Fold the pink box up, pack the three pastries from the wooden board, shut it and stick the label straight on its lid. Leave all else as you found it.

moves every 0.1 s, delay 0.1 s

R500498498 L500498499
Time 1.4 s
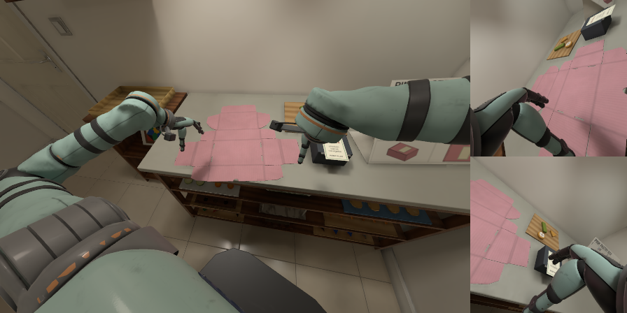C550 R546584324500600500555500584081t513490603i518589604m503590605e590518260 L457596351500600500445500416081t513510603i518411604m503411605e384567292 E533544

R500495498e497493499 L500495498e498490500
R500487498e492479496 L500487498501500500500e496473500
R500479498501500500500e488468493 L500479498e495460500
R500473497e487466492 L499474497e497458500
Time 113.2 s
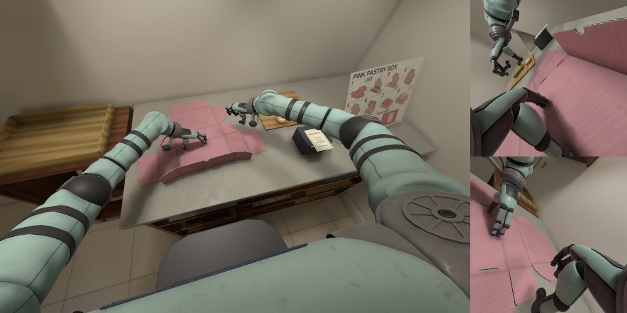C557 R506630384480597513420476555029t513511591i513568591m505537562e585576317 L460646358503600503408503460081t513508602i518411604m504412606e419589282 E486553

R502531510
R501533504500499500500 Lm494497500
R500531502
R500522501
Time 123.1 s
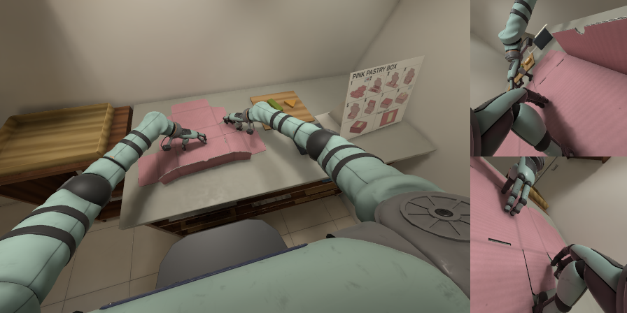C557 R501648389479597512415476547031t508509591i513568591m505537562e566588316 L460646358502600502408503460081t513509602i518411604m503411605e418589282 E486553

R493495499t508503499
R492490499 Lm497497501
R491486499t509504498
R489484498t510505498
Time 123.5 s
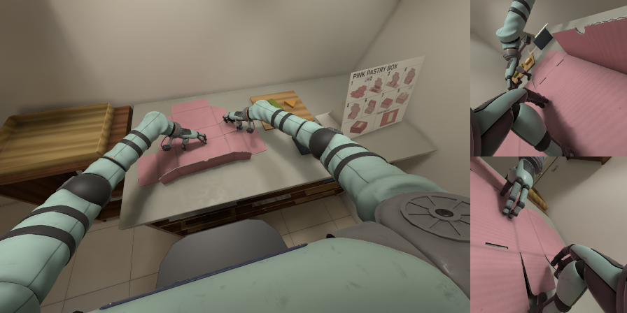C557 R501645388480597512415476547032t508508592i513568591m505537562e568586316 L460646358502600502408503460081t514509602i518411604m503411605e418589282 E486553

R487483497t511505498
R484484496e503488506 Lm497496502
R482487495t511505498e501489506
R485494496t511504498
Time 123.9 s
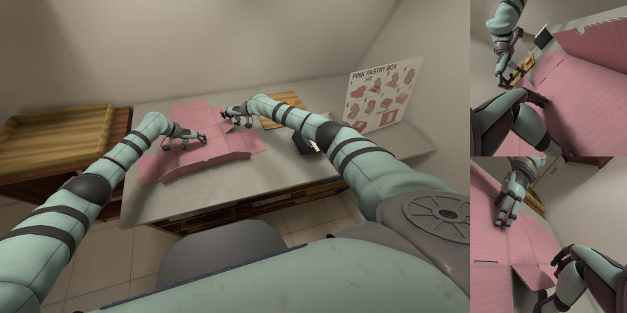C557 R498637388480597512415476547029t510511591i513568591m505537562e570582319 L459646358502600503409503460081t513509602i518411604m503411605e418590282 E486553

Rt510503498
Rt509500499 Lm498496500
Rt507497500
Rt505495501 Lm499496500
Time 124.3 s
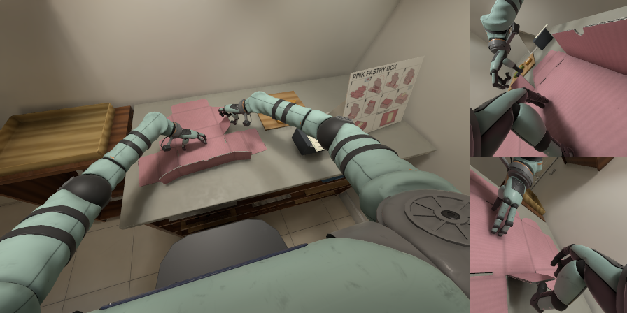C557 R497634387479597512415476547023t516517588i513568591m505537562e571579320 L460646358502600503409503460081t513508602i518411604m502410606e418590282 E486553

Rt504494501
Rt504493501
Rt504493501
Rt504493501 Lm499496500
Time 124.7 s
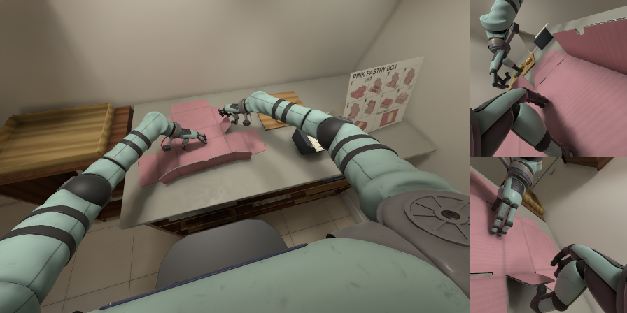C557 R497634387479597512415476547026t514513590i513568591m505537562e571579320 L460646358502600503409503459081t513508602i518411604m503410606e418590282 E486553

hold
hold
hold
Rt509498499 Lm498496500
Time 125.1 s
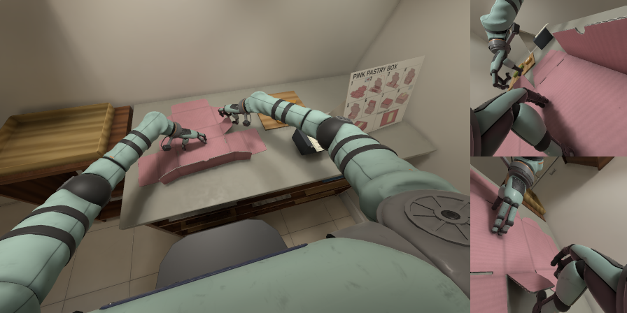C557 R497635387480597512415476546031t510509591i513568591m505537562e571579320 L460646358502600502409503459081t514508602i518411604m504410605e418589282 E486553

hold
Rt510499499
Rt511499499
Rt511500499
Rt511500499
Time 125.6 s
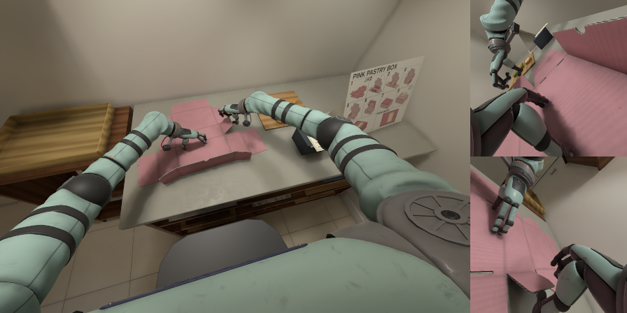C557 R497635387480597512415476546031t511509591i513568591m505537562e571580320 L460646358502600502409502459081t514508602i518411604m504411605e418589282 E486553

Rt511500499
Rt511499499
Rt511499499
hold
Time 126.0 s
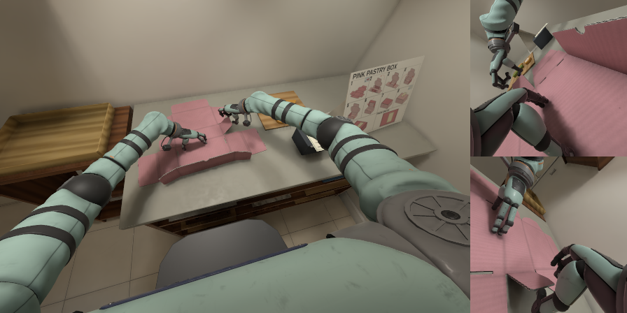C557 R497635387480597512415476546029t512511591i513568591m505537562e571579320 L460646358502600502409502459081t514508602i518411604m504411605e418589282 E486553

Rt511498499
hold
hold
Lm498495501
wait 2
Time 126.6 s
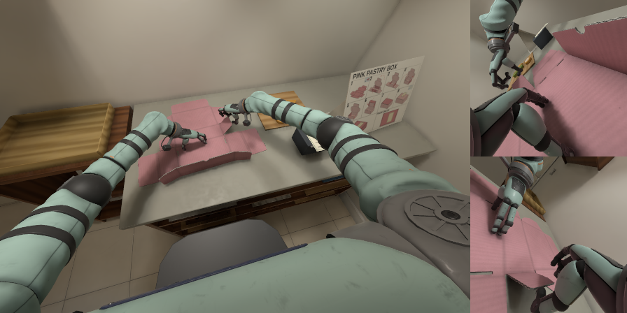C557 R497634387480597512415476546028t513511590i513568591m505537562e571579320 L460646358502600502409503459081t514508602i518411604m504411605e418589282 E486553

Rt509497499
hold
hold
Rt509496499
Rt508496499
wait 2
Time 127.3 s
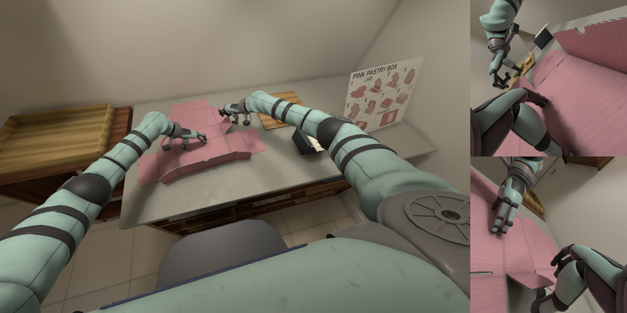C557 R497634387480597512415476546029t513510591i513568591m505537562e571579320 L460646358502600502409503459081t514508602i518411604m504411605e418589282 E486553

Rt508497499
hold
hold
hold
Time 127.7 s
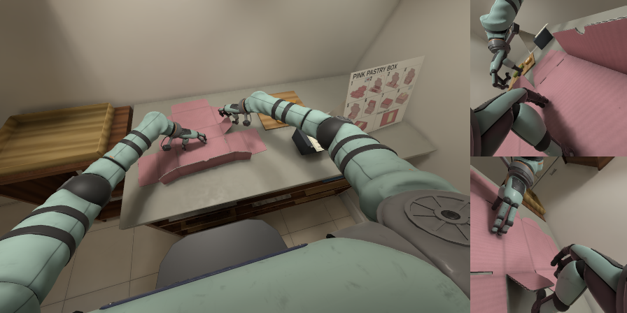C557 R497635387480597512415476546030t512510591i513568591m505537562e571579320 L460646358502600502409503459081t514508602i518411604m504411605e418589282 E486553

Rt509498499
Lm497494500
hold
hold
Rt509499499
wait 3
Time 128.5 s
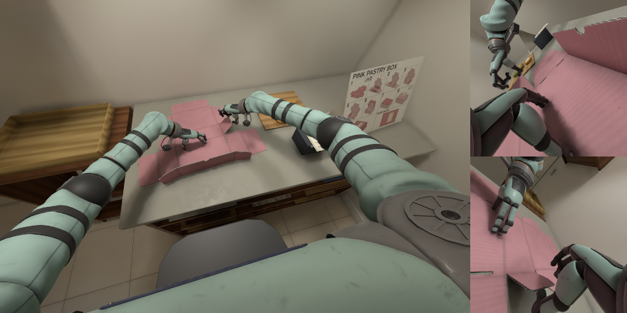C557 R497635387480597512415476546029t512510591i513568591m505537562e571579320 L460646358502600502409503459081t514508602i518411604m503410605e418589282 E486553

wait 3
Lm498494500
R501510501
R513516506
R519522508
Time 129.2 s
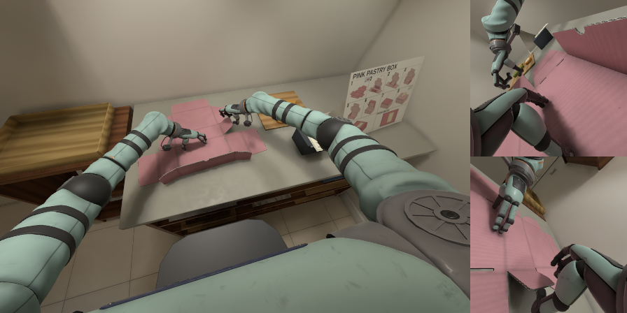C557 R499636388480597512415477546029t513511591i513568591m505537562e571580320 L460646358502600502409503459081t514508602i518411604m503410605e418589282 E486553

R517526507t505499499
R511525504
R504519501500501500500t495500500
R498511500t493500500
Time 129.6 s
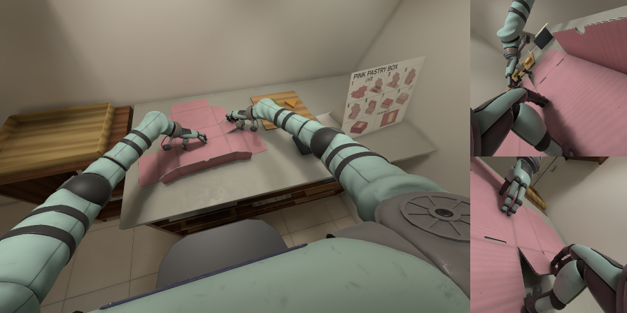C557 R505646390479597512415476547030t520510591i513568591m505537562e569586316 L460646358502600502409502459081t514508602i518411604m504410605e419589282 E486553

R493505499
R491501498 Lm497495501
R491501498t499501500
R491500498
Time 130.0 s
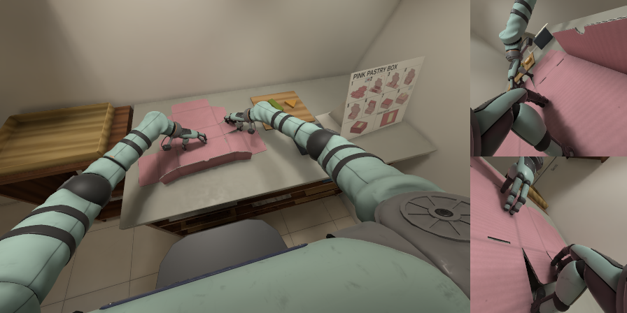C557 R503648389479597512415476547030t513510591i513568591m505537562e567587316 L460646358502600502409503459081t514508602i518411604m504410605e419589282 E486553

R492499498t499500500
R493494499 Lm496495500
R492486499
R490480497t501500500
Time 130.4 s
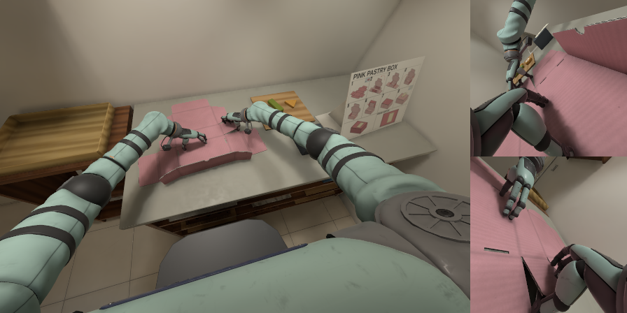C557 R499646388479597512415476547029t512510591i513568591m505537562e567587317 L460646358502600502409503459081t514508602i518411604m504410606e419589282 E486553

R485476496
R479478494 Lm496496500
R473483492e494485508
R470491490 Lm496496499
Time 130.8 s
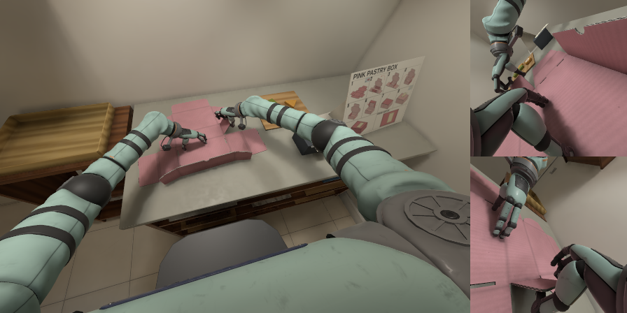C557 R491637385479597512415476547030t513510591i513568591m505537562e569581319 L460646358502600502409503460081t514508602i518411604m504410606e419589282 E486553

R470500490
R472508491
R476514493
R481519494 Lm497497501
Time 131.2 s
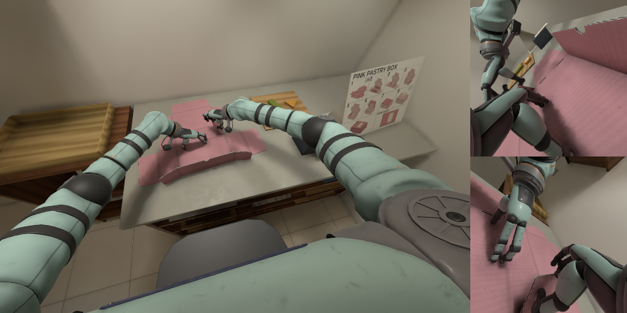C557 R480637381479597512415476547030t513510591i513568591m505537562e561580321 L460646358501600502409502460081t514508602i518411604m503409604e419589282 E486553

R485522495
R490519497 Lm497498501
R496510499 Lm498498501
Rt501500499 L499508498
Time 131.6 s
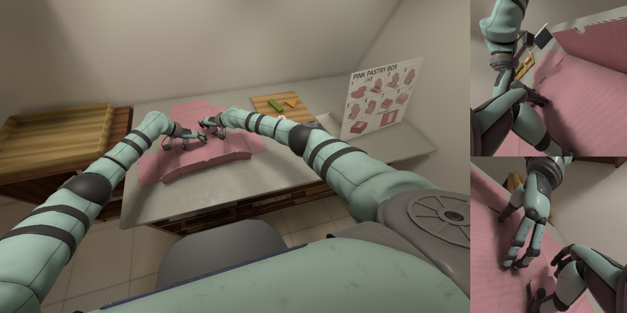C557 R473646379479597512415476547029t513511591i513568591m505537562e553584318 L460646358502600502409502460081t514508602i518411604m503409605e419589282 E486553

L499497498m498499501
Rt501500500 L500490499t502499500
L500491499t498502501m500502501
Lt497504501m502502500
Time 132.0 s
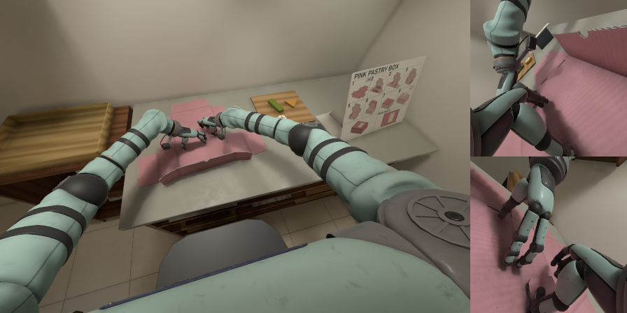C557 R473646378479597511415476547029t514511590i513568591m505537562e553584317 L460644357501600501409501459081t516507603i518411604m501408606e417589280 E486553

Rt499499500 L500498498m502502500
hold
R505493500t499499500 L501489499
R515477504 L501468499
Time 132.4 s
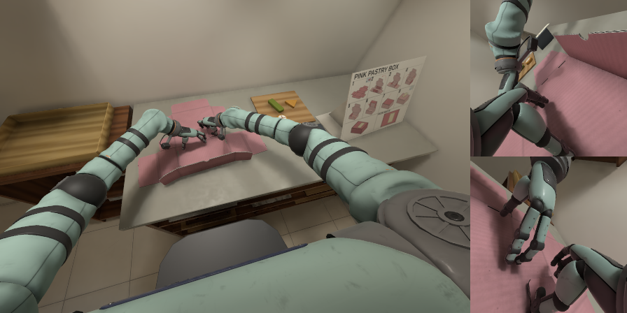C557 R473646378479597511415476547029t513511590i513568591m505537562e553584317 L460643356501600501409501459081t513510603i518411604m503410606e417588280 E486553

R524466507 L500454498500499500500
R531466508 L500451496500498500500
R532469507i500501500e528483506 L499460492501496499500t500499500i500501500m500502499
R525469505500498500500 L497477485502491498500
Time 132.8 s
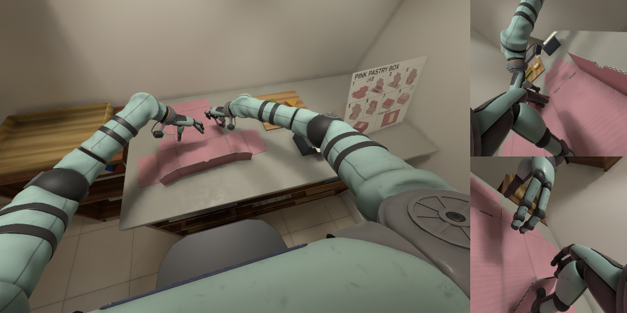C558 R484633381479597512415476547029t513511591i513568591m505537562e565578319 L460624355501600502410501457081t513510603i518411604m503410606e410583280 E486553

R513475499499496499500t501497502i500503502 L495491479503486498500t500497501i500502501m501500500
R497487490499493497500 L493499475504483498500t500498501m500502501
R487496484499490496500t501495503i500504504 L493502473504482498500t500497501i500503501m500503500
R484500481499489496500t499496504i500503504 L494502473504483497500
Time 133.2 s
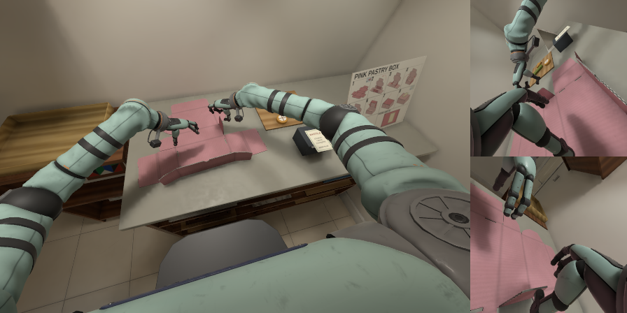C558 R488625381481598510412478542033t514508592i513571593m505537562e571572321 L458621348502600507420506440081t513508604i518413605m504412605e399584271 E486553

R485501481499489496500t499496505i500504505 L495502474505483497500t500497500i500503500m500503500
R485501482499489496500t499496505i500504504 L495502474505483498500t500494501i500503501
R485500482499489497500t500497504i500504505 L495502474504482498500t499499500i500501500m500502500
R485500481499489497500t500496505i500503505 L495502474504482498500t500494501i500504501m500502500
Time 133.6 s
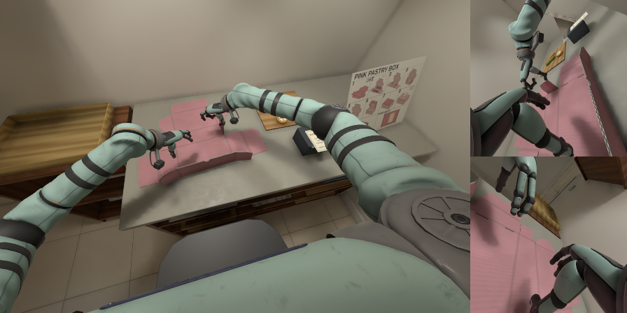C557 R480626372486599505404485525042t513502598i513577599m505537562e567573322 L455622335503599516442514420074t513503605i518416606m503416605e392590258 E486553

R485501482500489496500i500502504 L496502474504483498500t500484501i500511501m500506500
R485501482500489496500t501496504i500503503 L496502474504483498500t500499500i500497499m500503500
R485501482499489496500t501496503i500503502 L495502474504482499500t500503499i500493498m500503500
R485500482499489496500t501495502i500504501 L495502474505482499500
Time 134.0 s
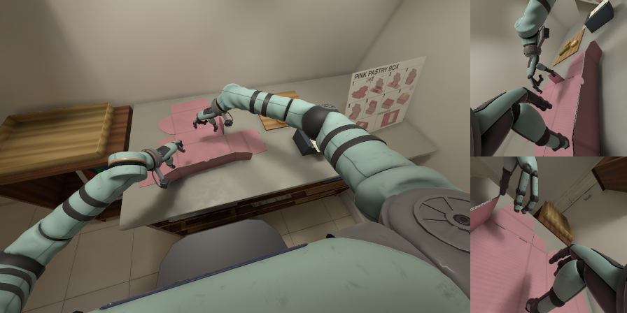C557 R474627365491600503401491508049t513497603i512582604m505537562e560573322 L453623324501597523466522408061t513496606i517424608m503420605e392599244 E486553

R485501481499489496500t499497500 L496502474505482499500t500501499i500500498m500503500
R485502481499489496500t499496499i500504499 L496502474504482498500t500495500i500497499m500503500
R486505483500490497500 L495503475504482498500t500501500i500493498m500501500
R489512486500492498500t500496499i501503499 L496503475505482499500t500499500i500498499m500502500
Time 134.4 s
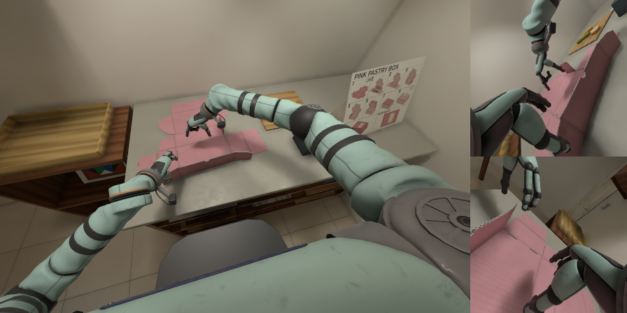C557 R467628357496600500400497491056t513493604i512586604m505537562e552573322 L450624313497596529494529405063t513497605i517420606m503423605e399609229 E486553

R493520491500495498500 L496502474504482499500t500498500i500507499m500503500
R497529495i500501500 L496502475504483499500t500494500i500503501
R500531498 L497503477504484499500t501483499i500508501m500506499
R501527499500500500500 L498502482503487500500t500499500i500502500m500501500
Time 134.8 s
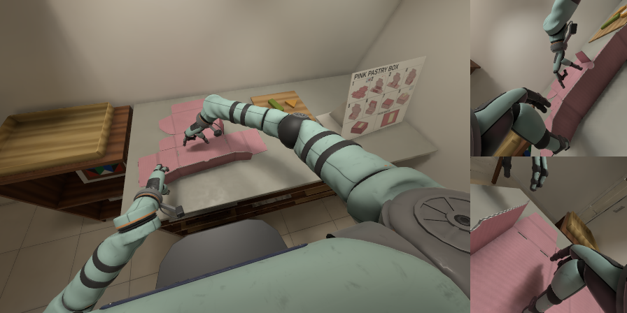C557 R464637354499600500401499485061t513489603i513589604m505537562e545577319 L447625304492594534517535408059t513496605i517422606m503425605e409616214 E486553

R501522499 L499501488502492500500
R501520499 Li500498499
R501515499 L501500498i500500499
R503514500t500504501 Li500502499
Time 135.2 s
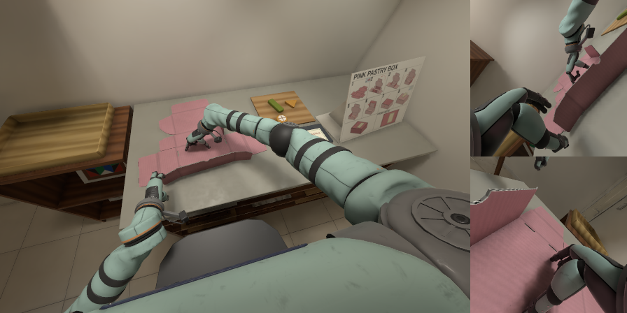C557 R463647355499600500401499485064t513486602i512589604m505537562e539582317 L446626299488592536529538412055t513494605i517425606m503427605e414618208 E486553

Lt500493500i500503500m500503500
Rt502505502i502500500 Lt501480498i500511500m500507499
Rt502506502 Lt500501500i501500500m500499500
Rt502507502i502500500 Li500497500m500497500
